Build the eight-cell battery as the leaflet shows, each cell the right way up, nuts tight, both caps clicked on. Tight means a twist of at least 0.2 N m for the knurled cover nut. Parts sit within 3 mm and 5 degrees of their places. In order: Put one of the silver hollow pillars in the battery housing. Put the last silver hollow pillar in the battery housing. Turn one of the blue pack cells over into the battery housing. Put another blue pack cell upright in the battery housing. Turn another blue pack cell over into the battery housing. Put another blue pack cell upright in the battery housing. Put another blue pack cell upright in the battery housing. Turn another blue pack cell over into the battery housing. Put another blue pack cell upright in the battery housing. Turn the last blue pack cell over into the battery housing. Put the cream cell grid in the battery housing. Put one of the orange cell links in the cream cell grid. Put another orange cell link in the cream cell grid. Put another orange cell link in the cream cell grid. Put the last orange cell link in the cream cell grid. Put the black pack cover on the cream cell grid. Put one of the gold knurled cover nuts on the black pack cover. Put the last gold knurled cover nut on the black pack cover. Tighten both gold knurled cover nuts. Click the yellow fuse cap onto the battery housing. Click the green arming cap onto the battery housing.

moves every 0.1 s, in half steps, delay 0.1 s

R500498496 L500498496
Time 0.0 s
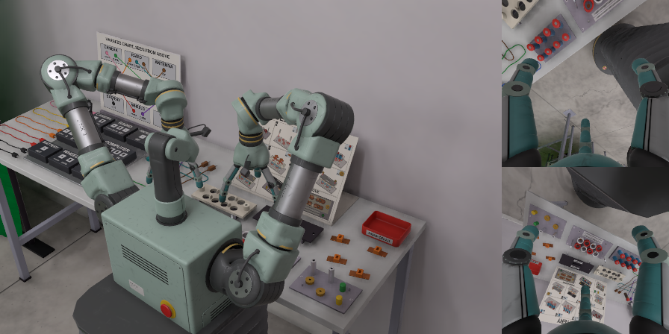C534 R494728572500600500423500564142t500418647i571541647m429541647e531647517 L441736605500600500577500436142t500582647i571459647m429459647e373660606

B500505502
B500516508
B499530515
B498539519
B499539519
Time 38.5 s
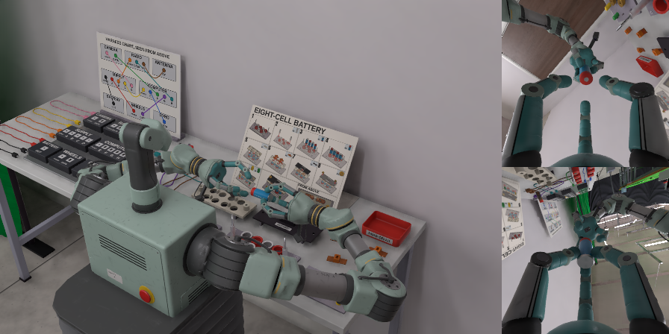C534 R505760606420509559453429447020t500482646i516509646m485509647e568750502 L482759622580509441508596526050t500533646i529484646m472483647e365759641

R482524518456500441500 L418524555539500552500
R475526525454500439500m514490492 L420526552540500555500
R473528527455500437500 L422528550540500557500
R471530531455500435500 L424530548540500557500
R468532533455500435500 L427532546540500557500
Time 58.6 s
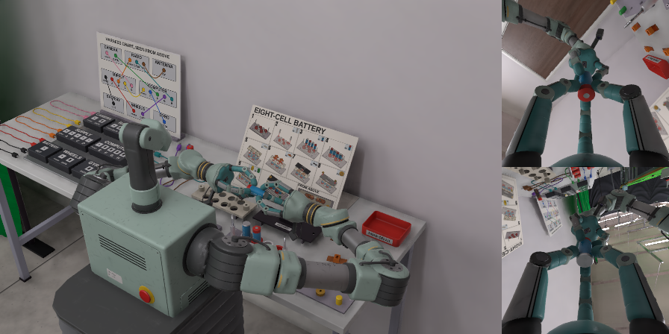C534 R502758608420502561456429445023t500480648i517510648m484509648e569747505 L491758616581500441515597521020t500519646i514492646m484491646e374767639

Rt500512493i482490490m516491490
Rm515491491
Rt500511495i484491491m514492492
Lt500492496i491506495m510506495
L496496500t500499500i500501500m501500500
Lt500501500i501499500m499499500
Lt500502500i502498500m498499500
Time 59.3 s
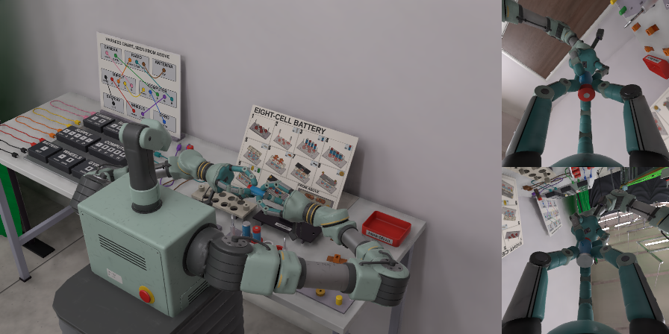C534 R502758608420502561456429445020t500481646i516509647m485509647e569747505 L491758616581500441515597521022t500520646i515491646m483491646e374767639

R502498496 L492498503t500503499i503498499m497498499
R509498491 L481498510t500508500i508495500m493496500
R518498484496500498500 L463500524504500504500t500514500i512493501m489494501
R527500477491500493500 L441504540511500513500t500510501
R527504477479500486500 L424510550521500528500t500505500m494496500
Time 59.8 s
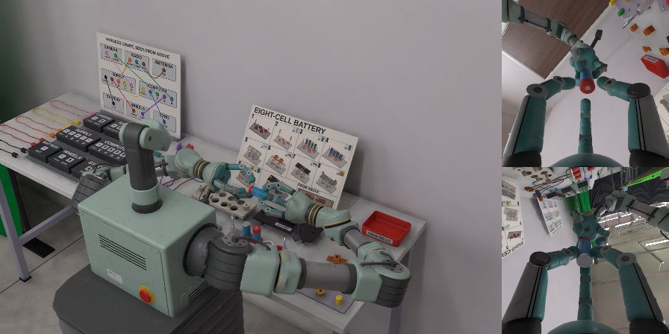C534 R504758607421503561455429445020t500481646i516509647m485508647e569747504 L488758618581501441514597521043t500532646i524486646m475486647e372766639

R520510484466500476500 L418518553532500544500
R513518493453502467500 L418524552538500554500
R506522501446506462500t500512495i482490490m516492491 L422528550544500559500
R502524504444508458500t500514493i481489488m518490489 L426532548546500561500
R499524508444510456500t500515493i479488487m520489488 L431532547545500563500
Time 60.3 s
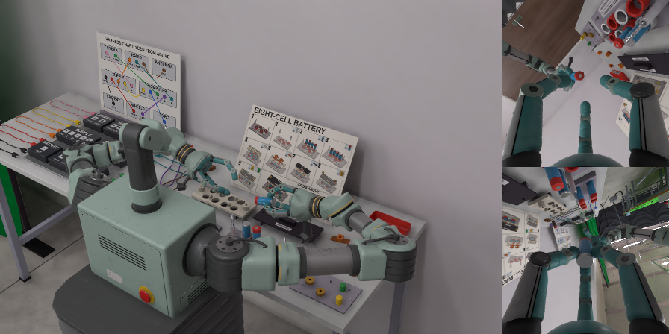C534 R507763605425534556441426466020t500481646i515509647m485509646e572729505 L472764629574540446484589544051t500534646i528483647m471483646e360748643

R497526510444512456500 L433534543545500563500
R495526512445514454500 L435536543545498563500
R493530511445516454500t500511495i485491492m514493492 L435540541545498563500
R493530513447518452500 L437542542545500563500
R490534515449520452500 L435546539545500563500
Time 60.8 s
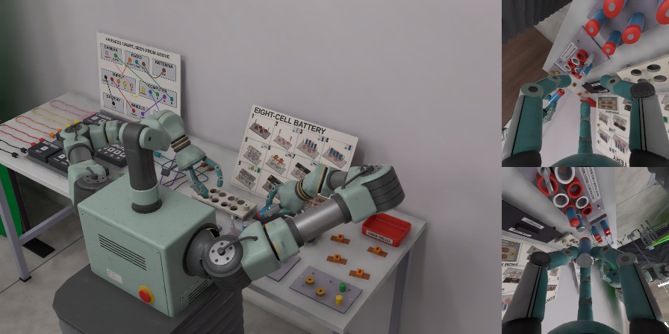C534 R506770607446574540419441498020t500481646i515509647m485508646e563695523 L458774639547581466451556567051t500534646i528483647m471483646e360733646

R490536517451520450500e361394636 L435550541547500563500
R488540517451522450500e357428633 L435558541544500561500
R486544517453522449500e359462630 L435566541540500555500
R484554518457522449500e370496623 L444568534532500544500
R482562520463518454500e385528614 L461558524
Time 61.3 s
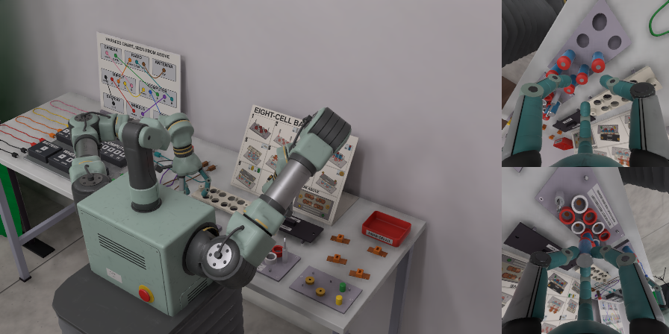C534 R505780610479597515406476526020t500481646i515509647m485509646e536674550 L443786648508599493437510577051t500534646i528483647m471483646e367724649

R484564516472514463500e417548594 L479540512
R489556511e455550564 L492522503
R494538503493504489500e484540535
hold
hold
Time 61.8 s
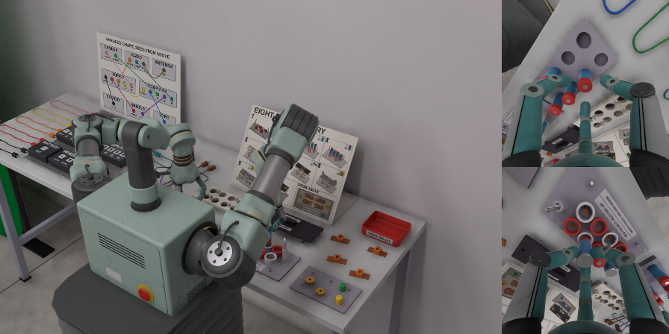C534 R503791613500600500406500535020t500481646i515509647m485509646e521680567 L439793651500600499437501578051t500534646i528483647m471483646e369726649

hold
hold
hold
hold
hold
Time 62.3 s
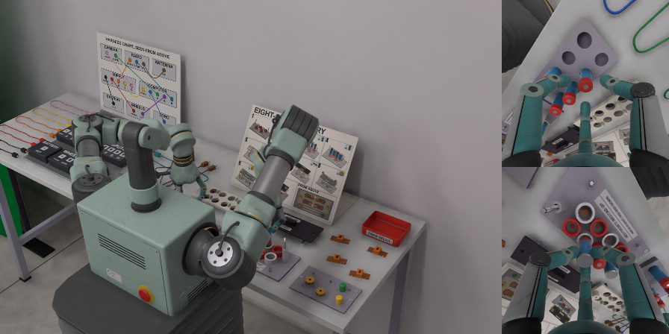C534 R503792613500600500406500535020t500481646i515509647m485509646e520681567 L439793651500600499437501578051t500534646i528483647m471483646e369726649

hold
hold
L500496496
R502496496
hold
L500496496
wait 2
R500502498m515494492 L502508496t500496500i496502500m503502500
R498506498498502500500e509520507 L502520498502502502500i495503500m504502500
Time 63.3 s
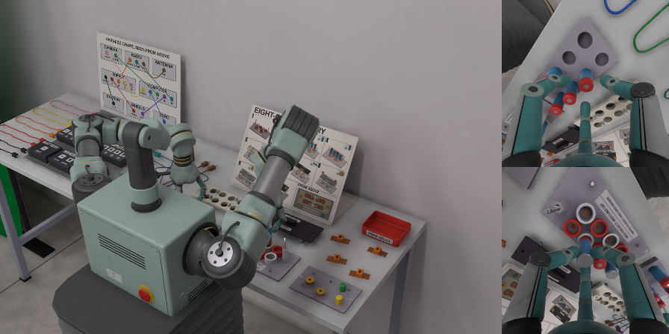C534 R503792613500600500406500535020t500481646i515509647m485509646e521681567 L439793651500600499437501578051t500534646i528483647m471483646e369726649

R498512498e513526507 L502530498t500496500m504502500
R500512498e515528508 L502532498t500496500i495503500m504502500
R500514498500500500500e515526506 L502522498t500496500i495503500m504502500
R500514498e513526505 Lt500496500m504502500
R498516498e513526505 Lt500496500i495503500m504502500
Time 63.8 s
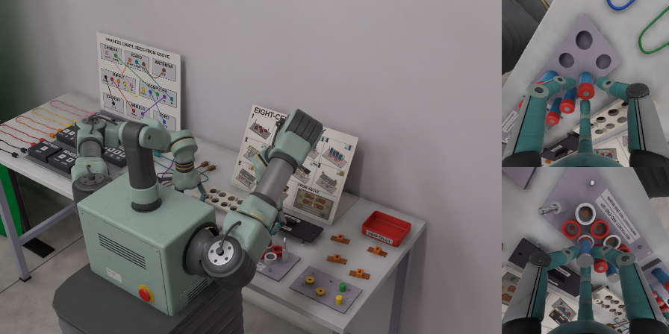C534 R503794613500600499407500536020t500481646i516509647m486509646e523684568 L440799651499600500438500578036t500527646i521488647m477486646e370728649

R498518496e513530507 L500498496t500496500i495503500m504502500
R500516498e515528506 Lt500496500i495503500m504502500
R500516496e516528504 L500498496t500496500i495503499m504503500
Lt500496500i495503499m504503500
Lt500496500i498502500m504503500
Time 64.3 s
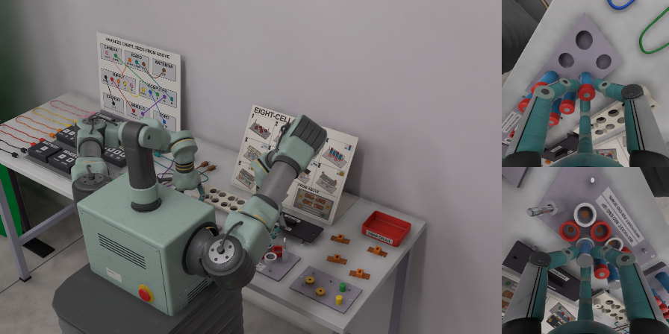C534 R503799613500600499407500536020t500481646i516509647m486509646e526689569 L440799651499600500438500578023t500521647i515491647m482490647e370729649

Lt500498499i497502499m503502499
Lt500492496i489507494m510506495
Lt500489495i484509491m514508492
Lt500489495i485508491
Li486508492
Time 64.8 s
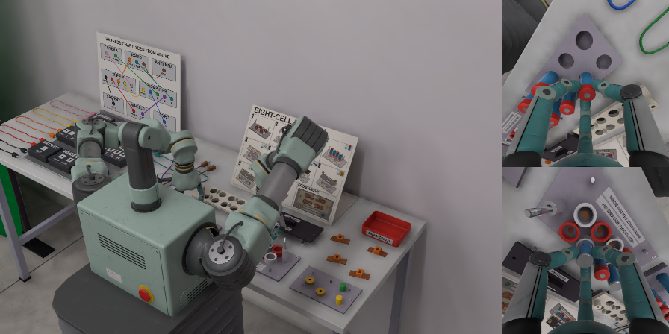C534 R503799613500600499407500536020t500481646i516509647m486509646e526689569 L440799651499600500438500578020t500520646i513492646m484491646e370729649

Li487508492
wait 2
Rt500505498i492495496m507496497 L500484498
R500496498t500499500i499500500m501500500e508512501 L500468498
Rt500498500i501501500m499501500e510512499 L502440498
R500494498t500497500i502501500m498501500 L505414494500502500500
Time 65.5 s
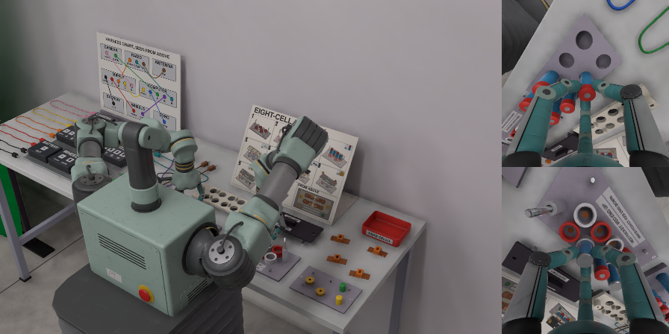C534 R503799613500600499407501536021t500480646i516509647m485509647e526689569 L440798651499600500438500578020t500520646i513492646m484491646e370728649

R500484496t500497500i503502500m497502500e513506495 L513388489500506500500t500489495i486508492m514508492
R503468494502498502500t500493500i508504500m492505500e526500483 L526376481500512500500t500487494i484510491m516509491
R511444487509496511500t500489500i511507500m488507500e566498451 L550380467500518500500t500485493i482511489m518510490
R523426476518490522500t500491500e606504413 L572394451500522500500i482511488m519510489
R540422464530486535500i506503499m493503500e641514370 L593414440500524502500
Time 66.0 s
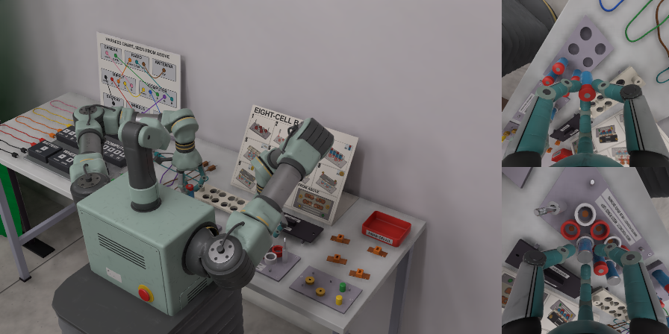C534 R503794612499600500406499535038t500472647i523513647m478514647e531689565 L443778649500600500442500581020t500520646i513492646m484491646e373717650

R553428453539480546500 L606434431500524502500
R558438448547478551500 L614450428500524500500
R558444446549478554500 L619460426500522500500
R556450446551480554500 L619468424500522500500
R556454448553480552500 L619474424500522500500
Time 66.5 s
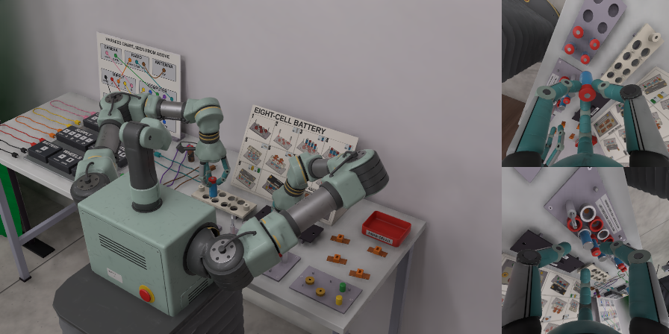C534 R512781605468592523409463518051t500467647i529516646m471517647e560696534 L464764636499600500456499590020t500520646i513492646m484491646e396709651

R558456448557482550500 L619482424500522498500
R558456448559484549500 L619490424500522498500
R558458446559486549500 L619498424500522498500
R556458448559486547500 L617508424500522500500
R554460449561488547500 L612526428500522500500
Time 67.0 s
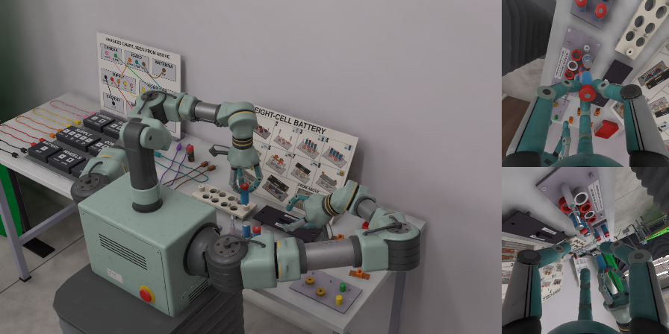C534 R523771595435560547427432487051t500467647i529516646m471517647e572720499 L489761621499600500471499596020t500520646i513492646m484491646e423705645

R554458451562492545500 L604548435500520498500
R549458453562494545500 L584578447500516498500
R543458458558496540500 L561602460500512498500
R525462471545498531500 L535616476
R510468485530500521500 L517616488
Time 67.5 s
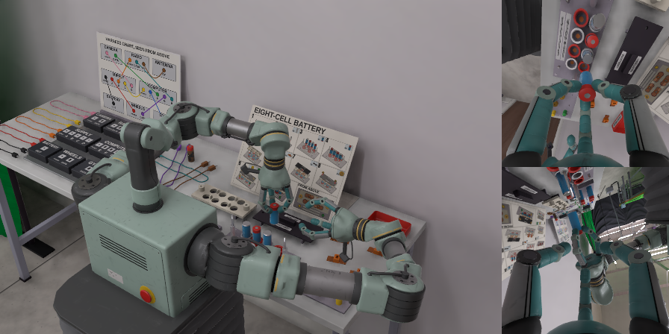C534 R534762585420515558452427452051t500467647i529516646m471517647e570737483 L510773608499600500483499599020t500520646i513492646m484491646e445712635

L505594494
L498566498
L496534498
L498514498
Li482511489m518511489
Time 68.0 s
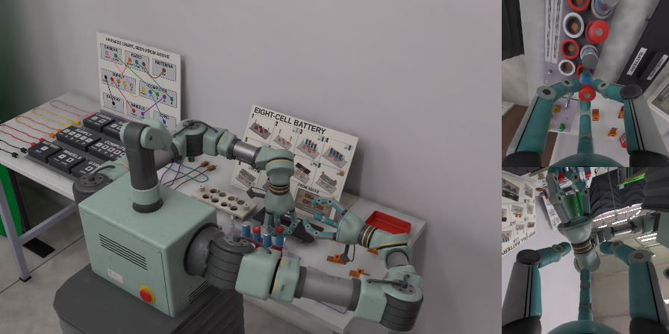C534 R535758583420500559458429443051t500467647i529516646m471517647e569740481 L512791607499600500485500599020t500520646i513492646m484491646e448724634

hold
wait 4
R496496500 L496496500
R494496501 L494496501
R492496503
L494498501
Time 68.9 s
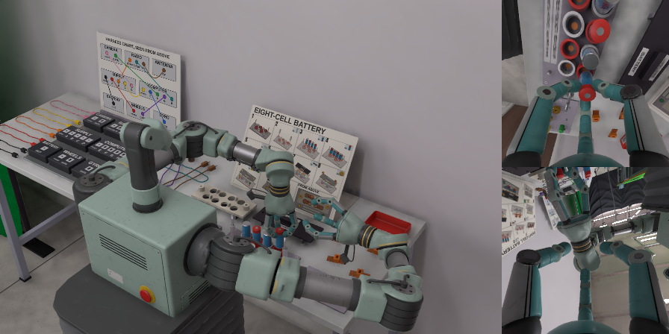C534 R535758583419500559458429443051t500467647i529516646m471517647e569740481 L512792607499600500485500599020t500520646i513492646m484491646e448725634

hold
hold
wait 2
L494498497
L492502495502500498500
L493504493502500496500
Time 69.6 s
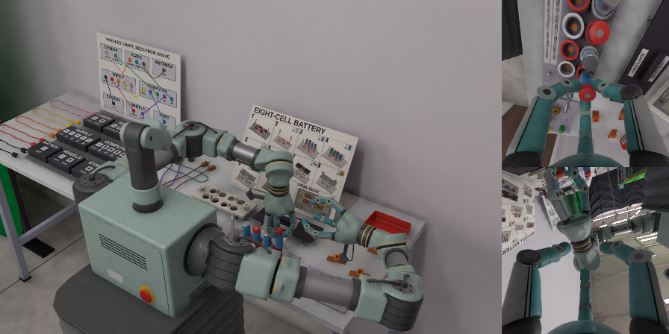C534 R535758584419500559458429443051t500467647i529516646m471517647e569740481 L512792607499600500485500599020t500520646i513492646m484491646e447725635

L493506493
L494508495502500498500
L494512495
L496514498
L496516498
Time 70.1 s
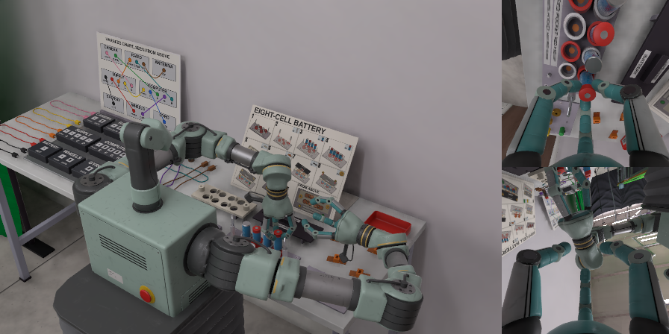C534 R534758584419500559458429443051t500467647i529516646m471517647e569740481 L511794606501600502485498599020t500520646i513492646m484491646e447726635

L496516500t500484492i483511489
L496516500
L496516500
L498514500
hold
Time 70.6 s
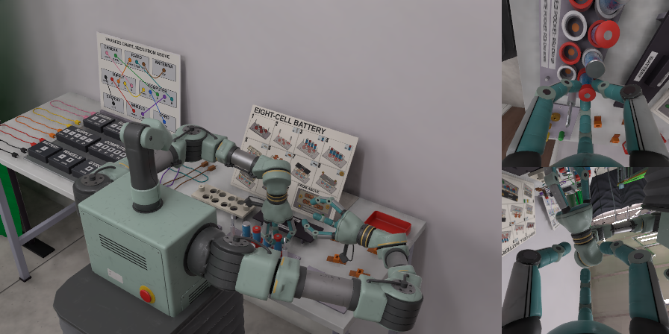C534 R535758584419500559458429443051t500467647i529516646m471517647e569740481 L511798606501600502485498599019t500519646i513492646m484491646e447729635

hold
L496500500
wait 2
Lt500492496i491506495m509506495
Lt500501500i499500500m501500500
L496498500t500502500i501499500m499499500
L496496500t500502500i502499500m498499500
L496488500t500503500i503498500m497498500
L496472500t500508500i510494500m493496500
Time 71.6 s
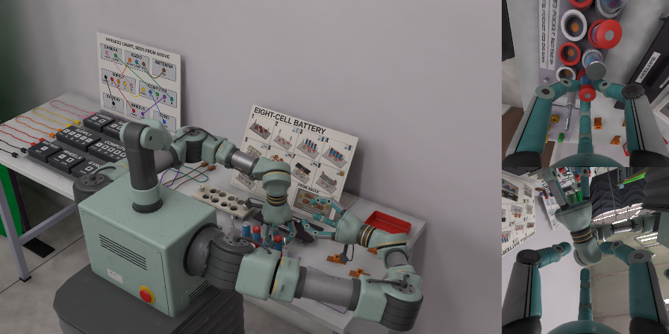C534 R535758584419500559458429443051t500467647i529516646m471517647e569740481 L511799606501600502485498599024t500522646i515491646m482490646e447730635

L486448502500498498500t500511500i514492500m489494500
L469430509500494498500m491495500
L439428522500486500500
L412438531498478500500
L391452541498474500500
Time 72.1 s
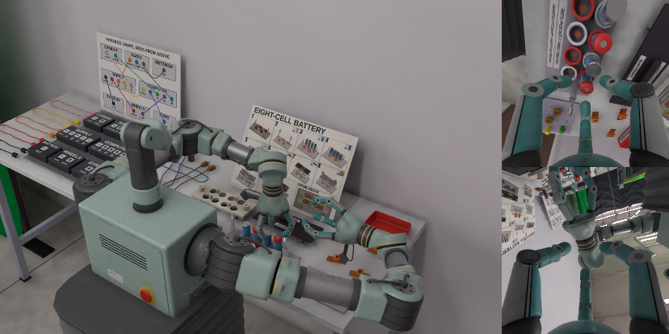C534 R535758584419500559458429443051t500467647i529516646m471517647e569740481 L507789607501600502482498598050t500533646i528484646m472484646e443724638

L380464545498472500500
L376474547498470502500
L374482547498470502500
L374488547498470502500
L374494549498472502500
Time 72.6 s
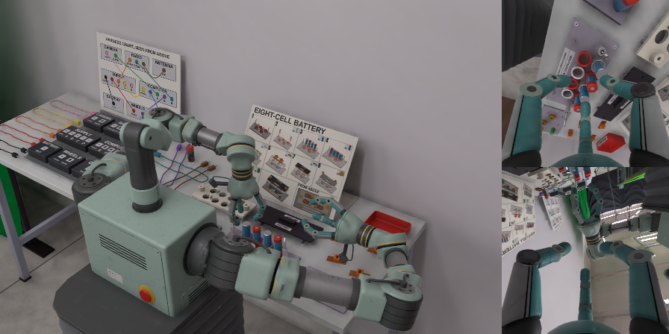C534 R534758584419500559458429443051t500467647i529516646m471517647e569740481 L481782617501600501461499592051t500534646i529483646m471483646e415720650

L374500549498472502500
L374508549498474502500
L374516547498474502500
L378524545498476502500
L391536541500482502500
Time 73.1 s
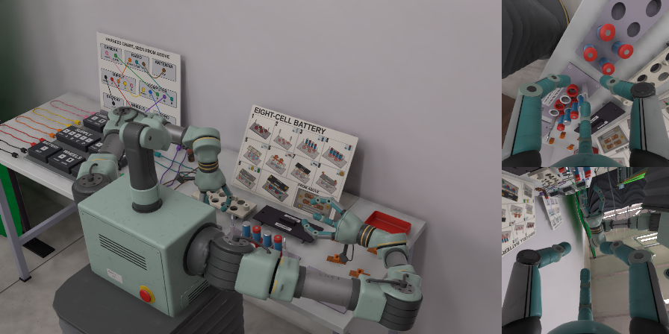C534 R534758584419500559458429443051t500467647i529516646m471517647e569740481 L456783628500600500444500583051t500534646i529483646m471483646e387723652

L408548534500486500500
L435548523
L460540514
L481524506
L492512501
